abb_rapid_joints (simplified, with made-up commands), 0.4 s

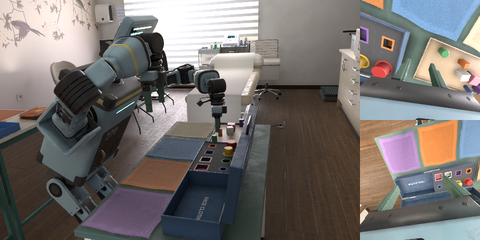R joints 159 42 -89 108 -53 106 -108, 390 -185 368, 0 0 -100, 0 100 0, 110. L joints 131 47 -101 100 -83 86 -120, 526 248 124, 0 0 -100, -13 99 0, 49. Torso joints 374. Base. Camera 796 -1159 654, -30 90 -32, 95 29 -7
T_ROB_R: MoveAbsJ [158.6,42.3,-88.5,108.2,-52.7,106.0,-108.3], v10, fine, tool0;
T_ROB_R: g_MoveTo 110.0;
T_ROB_L: MoveAbsJ [130.8,46.7,-100.7,100.4,-82.9,86.1,-119.9], v10, fine, tool0;
T_ROB_L: g_MoveTo 48.6;
Set_torso [373.6];
Set_base [0.0,0.0,0.0];

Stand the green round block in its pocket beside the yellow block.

T_ROB_R: MoveAbsJ [158.3,42.4,-88.7,108.4,-52.9,105.8,-108.4], v10, fine, tool0;
T_ROB_L: MoveAbsJ [129.1,56.3,-102.3,105.5,-85.6,84.7,-122.2], v200, fine, tool0;
Set_torso [375.6];
Set_base [-0.1,0.2,0.0];
